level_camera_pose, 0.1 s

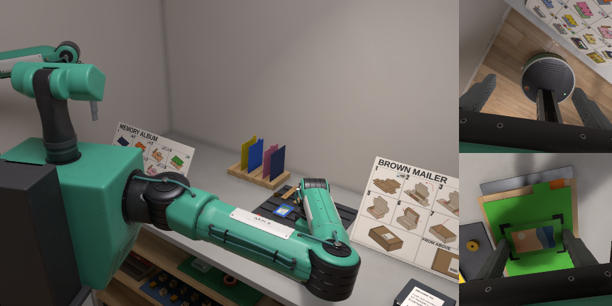R 237 821 992, -1 100 -1, -61 -1 -79, 76. L -514 499 1300, 0 100 0, 98 0 -22, 110. Base. Camera 893, 0 44 90, 100 0 0
R559705498499600499439499421076 L372625575500600500598500478110 B500500500

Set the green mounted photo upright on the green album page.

R559705498499600499439499421090
